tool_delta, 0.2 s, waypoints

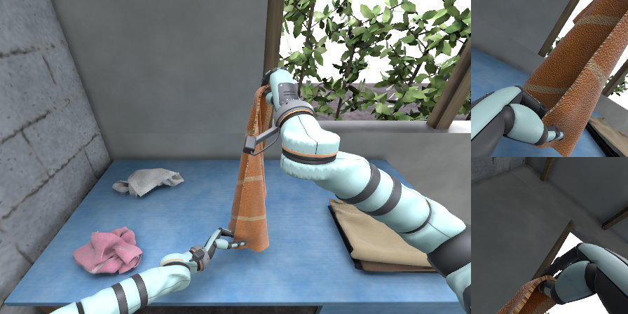R 65 144 470, -18 33 93, 3 -94 34, 0, tips 14 37 103, 17 46 105, 1 45 105. L 18 569 410, 98 18 5, 5 -1 -100, 0, tips 13 -32 106, 18 -42 105, 3 -44 107. Base. Head 0 32. Camera 1489, 0 56 83, 100 0 0

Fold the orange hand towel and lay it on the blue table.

R498498500501500500500t505536475i498472483m504487492 L501499497501499502500t507455470i496528482m503517489 E501500
